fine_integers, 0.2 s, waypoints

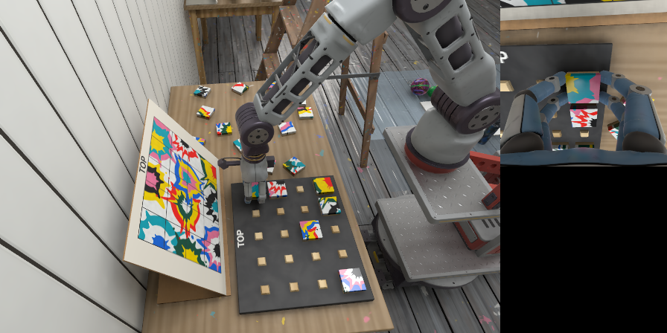R 848 72 35, 1 1 -100, 0 -100 -1, 45, tips 19 -31 146, 18 30 146, -18 30 146, -18 -31 146. Camera 896 555 746, -5 -62 -78, -100 9 -1
84844,7184,3535,-31362,-35,-148,4503,1865,-3100,14623,1842,3002,14627,-1842,2990,14599,-1842,-3120,14623

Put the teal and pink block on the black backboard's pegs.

84846,7186,3235,-31361,-35,-173,3028,1865,-2153,14399,1842,1682,14285,-1842,1779,14300,-1842,-1793,14291
